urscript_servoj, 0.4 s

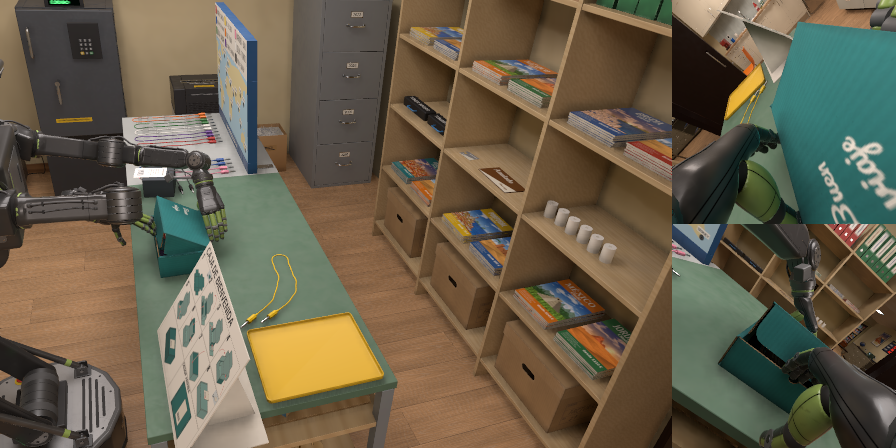R joints 91 8 -116 129 26 -104 126, 387 11 922, 35 1 -94, 94 3 35, 79, tips 15 0 124, 21 94 126, 3 94 125, -13 95 121, -28 96 106. L joints 72 11 -64 48 94 -68 -64, 609 8 912, 10 -5 -99, -2 100 -5, 96, tips 16 8 123, 21 -106 124, 4 -106 125, -13 -107 122, -28 -103 103. Torso joints 426. Base. Camera 372 -1544 1899, 34 78 -52, 93 -36 7
servoj([1.5814, 0.1386, -2.0321, 2.2542, 0.4561, -1.8068, 2.1918]) # right
rq_move(45) # right
set_thumb([0.015, 0.000, 0.124]) # right
set_index([0.021, 0.094, 0.126]) # right
set_middle([0.003, 0.094, 0.125]) # right
set_ring([-0.013, 0.095, 0.121]) # right
set_little([-0.028, 0.096, 0.106]) # right
servoj([1.2556, 0.1914, -1.1223, 0.8364, 1.6443, -1.1921, -1.1124]) # left
rq_move(0) # left
set_thumb([0.016, 0.008, 0.123]) # left
set_index([0.021, -0.106, 0.124]) # left
set_middle([0.004, -0.106, 0.125]) # left
set_ring([-0.013, -0.107, 0.122]) # left
set_little([-0.028, -0.103, 0.103]) # left
set_torso([0.426])
set_base([0.000, 0.000, 0.0000])

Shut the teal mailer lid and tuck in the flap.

servoj([1.6193, 0.1894, -2.0055, 2.1872, 0.4722, -1.6998, 2.1182]) # right
rq_move(38) # right
set_index([0.021, 0.094, 0.125]) # right
set_middle([0.003, 0.098, 0.125]) # right
set_little([-0.028, 0.096, 0.107]) # right
servoj([1.2522, 0.1932, -1.1233, 0.8414, 1.6438, -1.1906, -1.1126]) # left
set_thumb([0.018, 0.008, 0.123]) # left
set_index([0.023, -0.106, 0.124]) # left
set_middle([0.004, -0.107, 0.125]) # left
set_ring([-0.012, -0.106, 0.122]) # left
set_little([-0.028, -0.104, 0.103]) # left
set_base([0.000, 0.000, -0.0001])
